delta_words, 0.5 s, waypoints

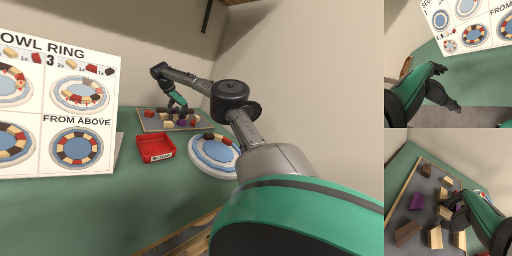R -12 279 597, 0 100 -1, 98 0 19, 36, tips 15 21 124, 24 72 126, 7 72 125, -10 40 66, -22 39 59. L -321 190 -25, 0 100 0, 78 0 -63, 96, tips 15 12 123, 21 -106 124, 4 -106 125, -13 -107 122, -28 -104 102. Base. Head -52 18. Camera 314, 12 48 87, 97 -25 0

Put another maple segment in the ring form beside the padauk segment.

R left 1 up 1 ccw 1 close 14t500506500i500492500m499495500r500500500l501500500 L right 1 tipaway 0 B500500500
